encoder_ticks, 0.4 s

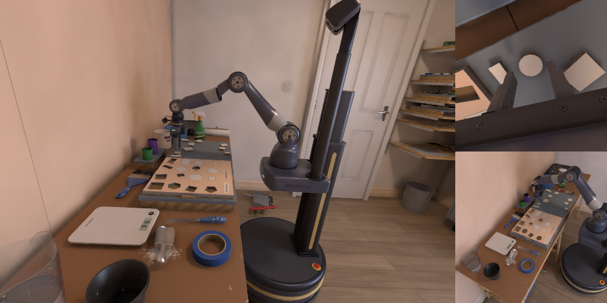R joints 6 55 55 0 70 1, 645 -61 97, 1 0 -100, -12 -99 0, 46. Torso joints 433. Base. Camera 414 1051 484, -4 -94 -34, -100 2 7
2118,2670,2674,2051,2843,2057,46,433,0,0,2048

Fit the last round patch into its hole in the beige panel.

2116,2694,2688,2051,2807,2053,46,433,0,0,2048
